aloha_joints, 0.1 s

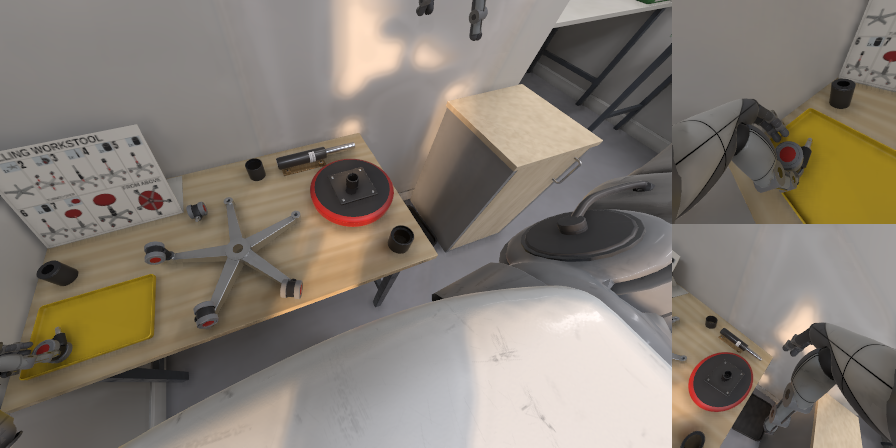R joints 43 95 -6 105 -89 88 -154, 507 -415 1250, 0 0 -100, 100 0 0, 104, tips 9 -10 133, 26 112 135, 7 113 135, -11 43 72. L joints -12 74 -32 103 1 -41 133, 474 594 745, 36 -20 -91, -49 -87 0, 58, tips 13 -14 134, 25 -88 135, 7 -88 135, -11 -44 71. Torso joints 728. Base. Head -25 57. Camera 117 -29 1413, 49 -23 -84, -42 -91 0
[-0.211, 1.287, -0.567, 1.792, 0.015, -0.715, 2.326, 0.56, 0.013, -0.014, 0.134, 0.025, -0.088, 0.135, 0.007, -0.088, 0.135, -0.011, -0.044, 0.071, 0.746, 1.666, -0.109, 1.824, -1.545, 1.529, -2.688, 1.00, 0.009, -0.010, 0.133, 0.026, 0.112, 0.135, 0.007, 0.113, 0.135, -0.011, 0.043, 0.072, 0.728, 0.000, 0.000, 0.000, -0.431, 0.998]

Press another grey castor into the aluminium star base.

[-0.208, 1.257, -0.571, 1.765, -0.006, -0.708, 2.319, 0.48, 0.014, -0.018, 0.134, 0.025, -0.083, 0.135, 0.007, -0.083, 0.135, -0.011, -0.044, 0.071, 0.742, 1.668, -0.107, 1.825, -1.545, 1.527, -2.688, 1.00, 0.009, -0.010, 0.133, 0.026, 0.112, 0.135, 0.007, 0.113, 0.135, -0.012, 0.043, 0.072, 0.728, 0.000, 0.000, 0.000, -0.431, 0.998]
